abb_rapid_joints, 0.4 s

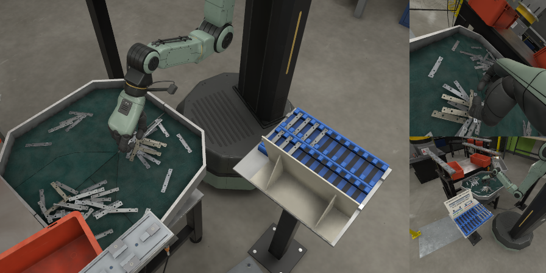R joints -24 2 116 5 -81 -7, 514 236 52, 0 0 -100, 84 53 0, 6, tips 22 38 129, 24 75 131, 8 52 89, -13 48 80. Torso joints 452. Base. Camera 620 923 1010, -26 -52 -81, -89 45 -1
MoveAbsJ [-24.1,2.4,115.6,5.1,-81.4,-7.2], vmax, fine, tool0;
g_MoveTo 5.8;
Set_thumb [22.3,38.4,128.9];
Set_index [23.6,74.6,130.7];
Set_middle [8.1,52.0,88.9];
Set_ring [-13.3,48.3,79.7];
Set_torso [452.3];
Set_base [0.0,0.0,0.0];

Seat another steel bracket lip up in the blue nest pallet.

MoveAbsJ [-32.7,-0.1,113.3,-0.2,-74.5,0.4], vmax, fine, tool0;
g_MoveTo 6.3;
Set_thumb [22.2,37.8,129.5];
Set_index [23.3,74.4,130.6];
Set_middle [8.1,52.1,89.1];
Set_ring [-13.3,48.3,79.8];
